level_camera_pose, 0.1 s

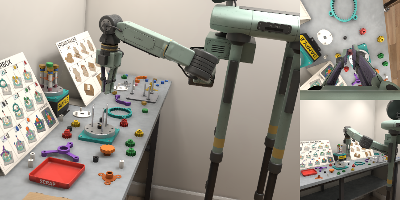R -121 447 1455, 0 100 1, 86 0 -52, 12. Base. Camera 600, 3 31 95, 99 -10 0
R470612614500600501586500448012 B500500500

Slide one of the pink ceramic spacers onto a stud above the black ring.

R472612601500600500591500458009
